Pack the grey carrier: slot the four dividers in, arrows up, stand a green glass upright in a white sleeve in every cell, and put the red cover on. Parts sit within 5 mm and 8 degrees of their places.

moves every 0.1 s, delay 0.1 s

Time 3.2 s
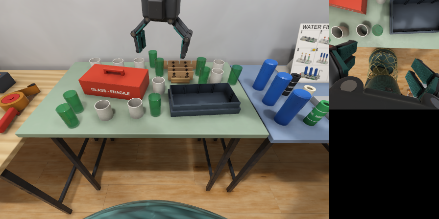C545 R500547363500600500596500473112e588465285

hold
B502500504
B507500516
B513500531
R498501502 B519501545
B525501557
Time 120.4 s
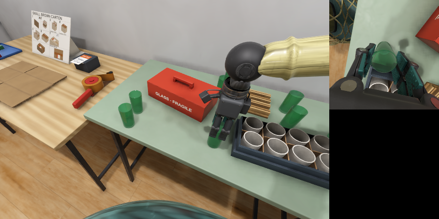C545 R546600336500600500539500592049e651512285

R500482499
R501465499e500489486
R507456497e505490479
R518458496e511495472
R532468493e520504465
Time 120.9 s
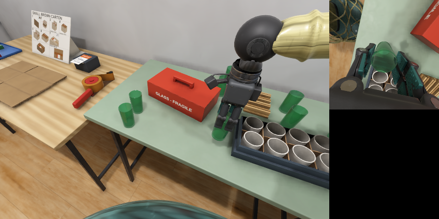C545 R550583335500600500539500592049e654508276

R542479490e527513459
R544485489e527517459
R540488490e523518465
R530492493e515514475
R520495496e509509484
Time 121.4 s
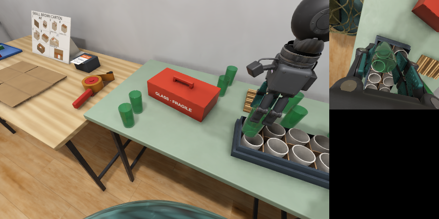C544 R571574330499600500539500592049e666516256

R509498498
R502499499
hold
hold
R500513500
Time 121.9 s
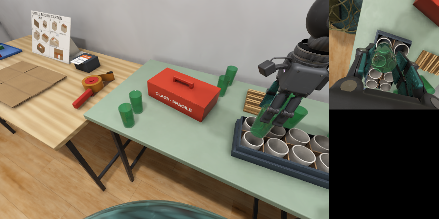C545 R573574329500600500539500592049e668517254

R499525500
R499530501
R499529500e503511507
R500529500e504514507
R500529500
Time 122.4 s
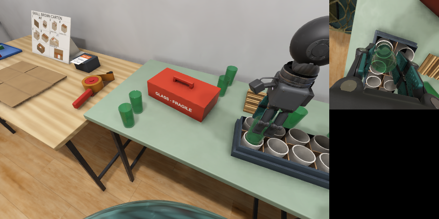C544 R573589329500600500539500592049e669522257

R500526500
R499520500
R499512500
R500506500
hold
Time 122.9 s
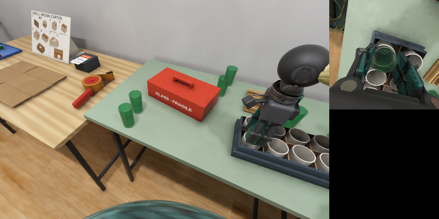C545 R573599329500600500539500592049e670525259

hold
hold
R499500500500500500507
hold
hold
hold
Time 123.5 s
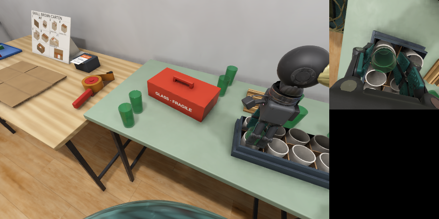C545 R573599329500600500539500592056e670525259

R500491500
R500477500e499494495
R503466501e498492492
R509463505e499493489
R519470511e502498488
